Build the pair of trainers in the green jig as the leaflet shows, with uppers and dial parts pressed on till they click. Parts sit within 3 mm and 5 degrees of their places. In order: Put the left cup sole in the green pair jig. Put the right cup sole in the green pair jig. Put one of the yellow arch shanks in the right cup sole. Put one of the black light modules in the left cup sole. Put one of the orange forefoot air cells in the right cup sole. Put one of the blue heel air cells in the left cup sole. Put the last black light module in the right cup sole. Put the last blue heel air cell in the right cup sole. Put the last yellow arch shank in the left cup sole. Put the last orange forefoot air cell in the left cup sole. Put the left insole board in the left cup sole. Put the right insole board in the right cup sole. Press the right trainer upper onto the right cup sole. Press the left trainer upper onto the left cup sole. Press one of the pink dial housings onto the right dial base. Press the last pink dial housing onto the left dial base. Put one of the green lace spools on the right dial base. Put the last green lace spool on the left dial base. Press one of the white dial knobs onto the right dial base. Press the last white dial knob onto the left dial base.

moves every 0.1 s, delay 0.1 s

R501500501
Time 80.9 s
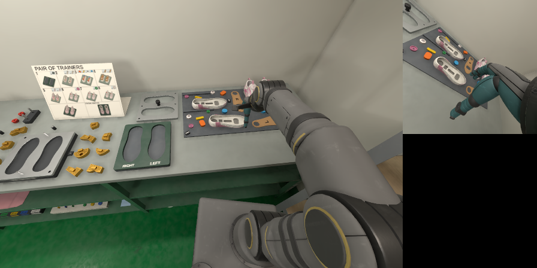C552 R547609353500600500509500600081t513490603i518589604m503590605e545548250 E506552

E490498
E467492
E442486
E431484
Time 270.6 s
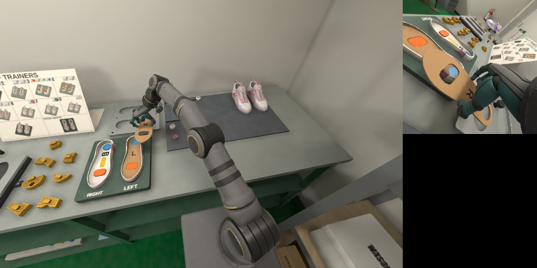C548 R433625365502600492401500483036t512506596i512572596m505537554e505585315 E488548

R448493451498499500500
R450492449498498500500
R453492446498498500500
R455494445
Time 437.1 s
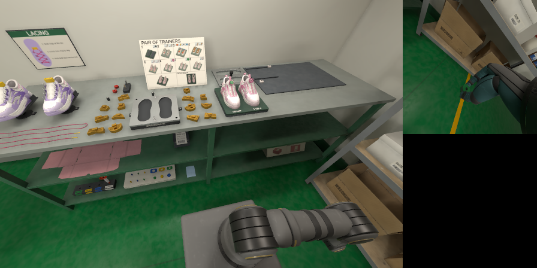C548 R662727277501600500600499509006t514525604i513551606m506538554e601610273 E488548

R491428536500492501500
R490428536500491501500
R490428537501491501500
R489429539501491501500
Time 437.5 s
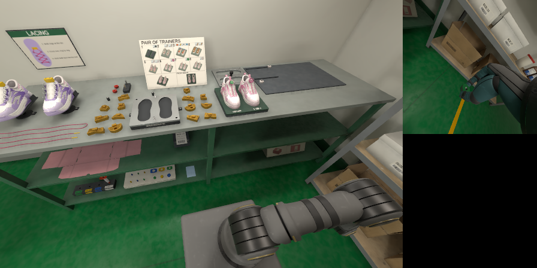C548 R658702289500600500598500519006t514525604i513551606m506538554e594587277 E488548

R489430539500491501500
R488431541500490501500
R487431541500490500500
R486431541500490500500
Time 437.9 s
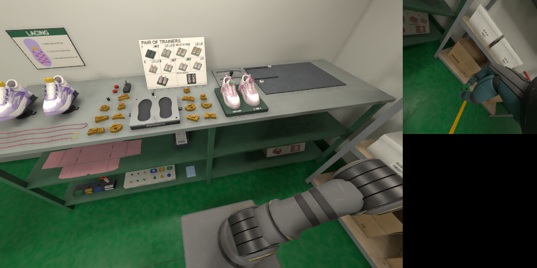C548 R655680301500600501596500529006t514525604i513551606m506538554e585574278 E488548

R483432542500489501500
R480434543500489501500
R475437545500488501500
R470440546500487500500t499507498
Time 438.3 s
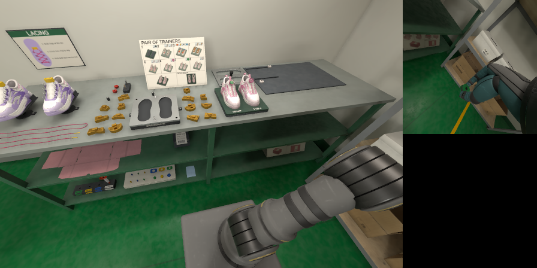C548 R649656316500600501591500541006t514525604i513551606m506538554e572562276 E488548

R466443546500486500500
R463446546500486500500
R461447547500486500500
R459448547500485501500
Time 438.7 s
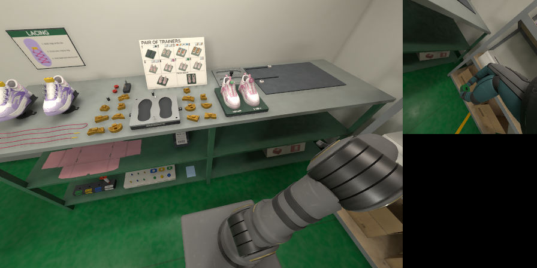C548 R637636332500600500583500556006t513525604i513551606m506538554e560555275 E488548

R456450546500484501500
R454452544500484501500
R448456541500483500500
R443460538500482500500
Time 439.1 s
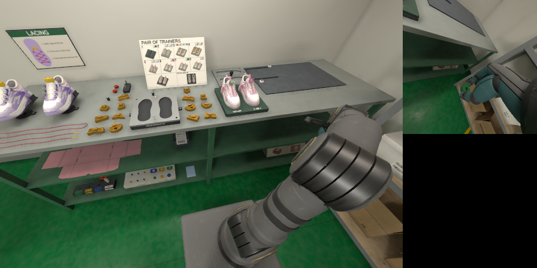C548 R618616350500600500569500573006t513525604i513551606m506538554e549551274 E488548

R439464535500480500500
R435468533500479501500
R433470531500479501500
R432472529500479501500
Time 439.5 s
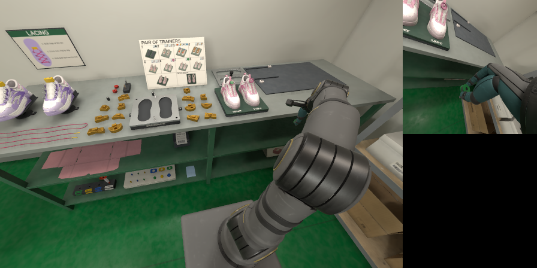C548 R595604362500600500548500588006t513525604i513551606m506538554e541550273 E488548

R430474527500478501500
R428475524500476500500
R427479519500475500500
R425482515501473501500
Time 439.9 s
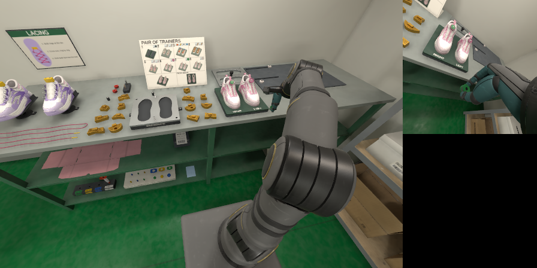C548 R573596370500600500525500597006t513525604i513551606m506538554e538550272 E488548

R423486510500472501500
R422487507500471501500
R422489505500471500500t502507498
R424490504500472501500
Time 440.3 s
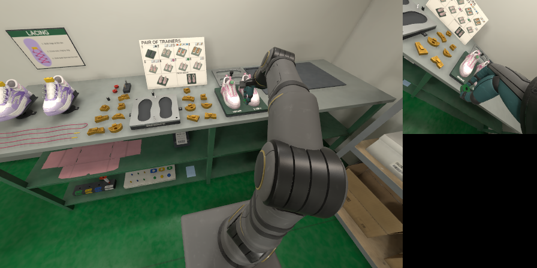C548 R545591373500600500490500600006t513525604i513551606m506538554e535550271 E488548

R436492503500476501500
R452494502500482501500
R472497502500489501500
hold
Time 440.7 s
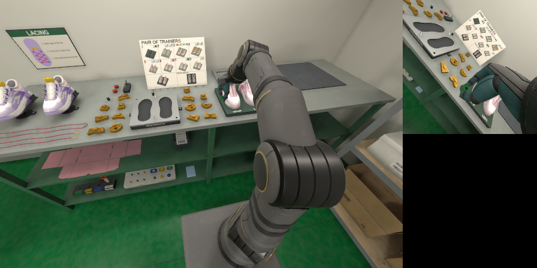C548 R522588374500600500462500593006t514525604i513551606m506538554e535550273 E488548

hold
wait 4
R501500501
hold
R501500501
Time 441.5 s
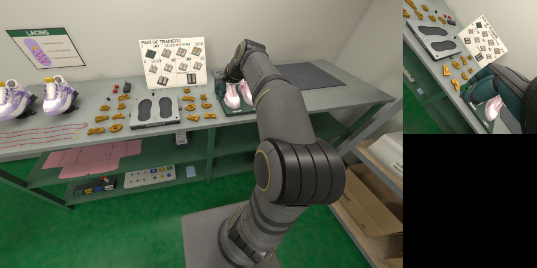C548 R521588374499600500461500592006t514525604i513551606m506538554e536550274 E488548

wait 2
B501499500
Rt500507499 B503495500
B507488500
B511482500
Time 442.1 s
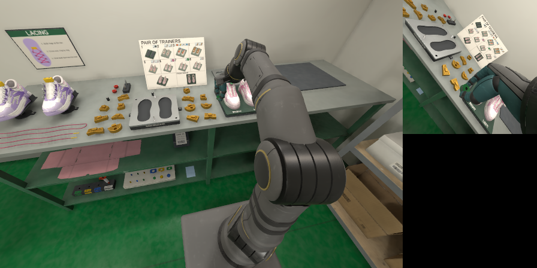C548 R522588374500600500461499592006t514525605i513551606m506538554e536550274 E488548

B515476499
B518471499
B521465500
B524460500
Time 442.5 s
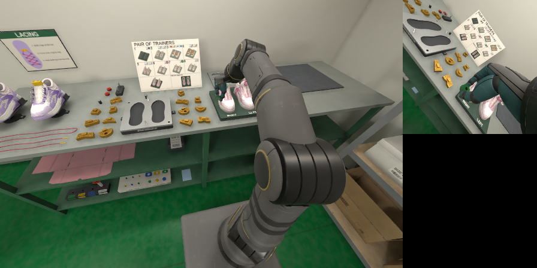C548 R522588374500600500461500592006t514525605i513551606m506538554e534550272 E488548

B527455499
B530451499
B532447499
B534444499
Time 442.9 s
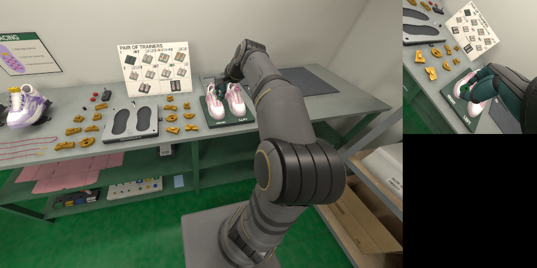C548 R521588374500600500461500592006t514525605i513551606m506538554e533550271 E488548

B535442499
B537440499
B538438499
B538437499
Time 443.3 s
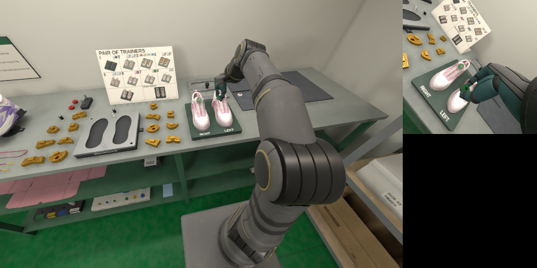C548 R521588374500600500461500592006t514525605i513551606m506538554e533550271 E488548

B538437499
B538438499
B537439499
B536441499
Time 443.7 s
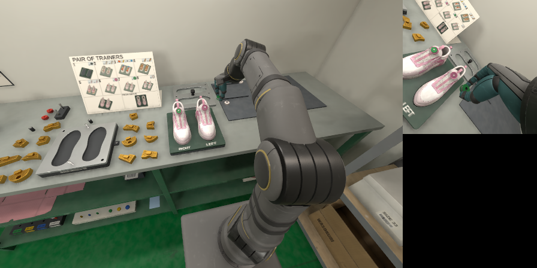C548 R521588374499600500461500592006t514525605i513551606m506538554e533550271 E488548

B534443499
Rt499507498 B533446499
B531450499
B528454499
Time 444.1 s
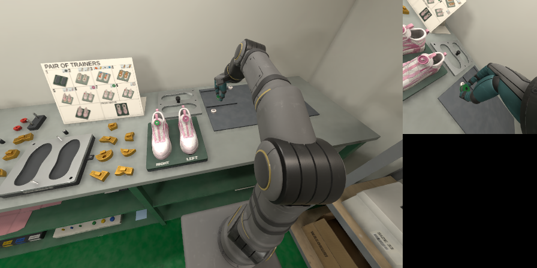C548 R521588374499600500461500592006t513525605i513551606m506538554e533550271 E488548

B525458499
B523462500
B520468500
B516474499
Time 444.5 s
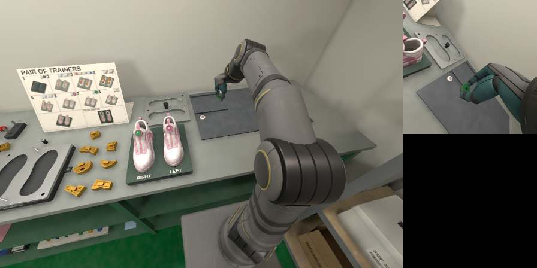C548 R521588374499600500461500592006t512525605i513551606m506538554e535550273 E488548

B512479499
B509485500
B505492500
Rt502507498
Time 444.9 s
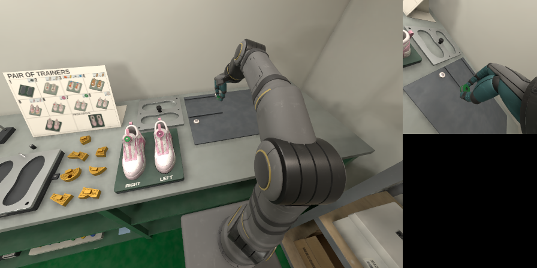C548 R521588374499600500461500592006t512525605i513551606m506538554e535550273 E488548

hold
hold
hold
R494501498501494498500
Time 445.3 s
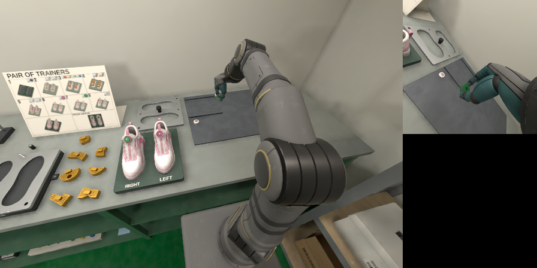C548 R521588374499600500461500592006t513525604i513551606m506538554e536550274 E488548

R485502494502486496500
R474504489503477493500
R466505486504470491500
R462506483505466490500
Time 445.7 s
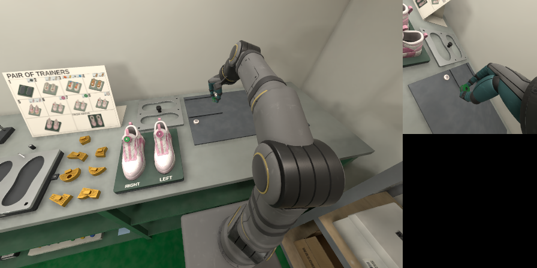C548 R514589371506600505440500580006t513525604i513551606m506538554e534550272 E488548

R462506482505464490500
R462507481505464490500
R463507481506464490500
R464507480506464491500
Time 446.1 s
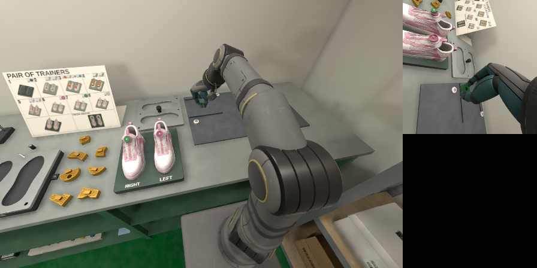C548 R502591365514598515414505551006t513525604i513551606m506538554e533550271 E488548

R466506480507464491500
R467506479507464492500
R468506479508464492500
R469507478509464493500
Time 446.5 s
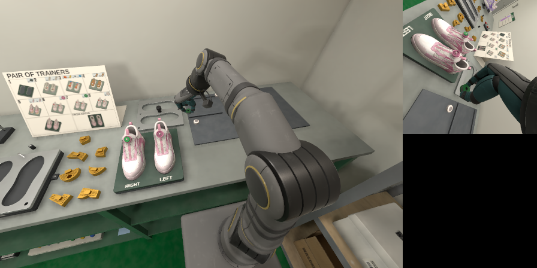C548 R489593358515594530401513509006t513525604i513551606m506538554e532550271 E488548

R470507477509464493500
R470507476510464494500
R471507476510464494500
R472507476510464495500
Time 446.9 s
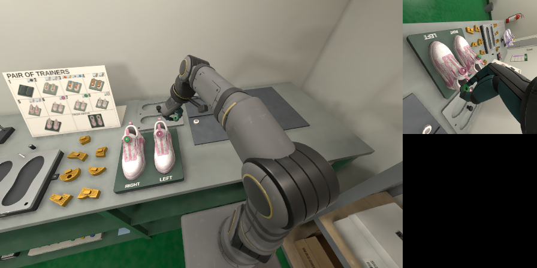C548 R478596350506588547408523468006t513525604i513551606m506538554e531550269 E488548

R473508477510464495500
R473511478510465495500
R475515481509467496500
R483518490506477498500
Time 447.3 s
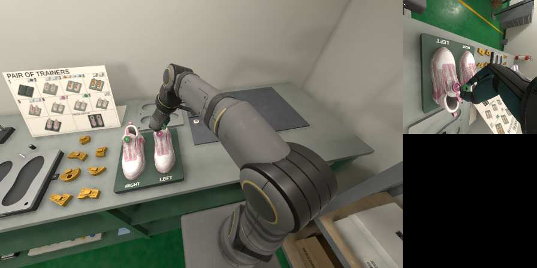C548 R467599342488582556432535435006t513525604i513551606m506538554e530550269 E488548

R491518499503489499500
R497513503
hold
R501501501
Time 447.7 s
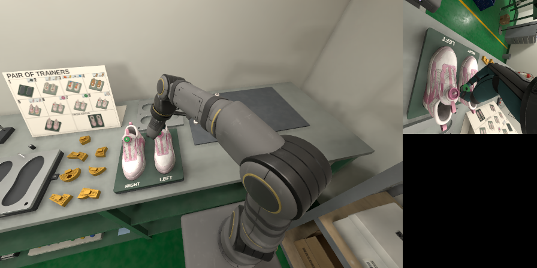C548 R463605341481580557443539427006t513525604i513551606m506538554e531550272 E488548

hold
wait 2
R500504503500499501500
R499508506501498502500
R499511509501497503500
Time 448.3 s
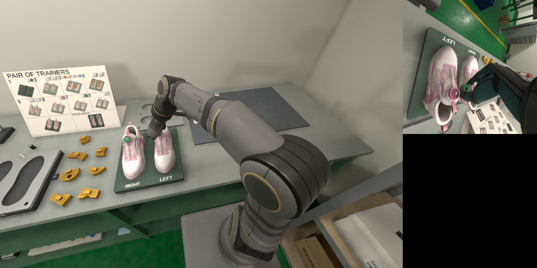C548 R463606341480580557443538427006t513525604i513551606m506538554e531550272 E488548

R499511509501497503500
R499510509501498503500
R498509508
R499508507
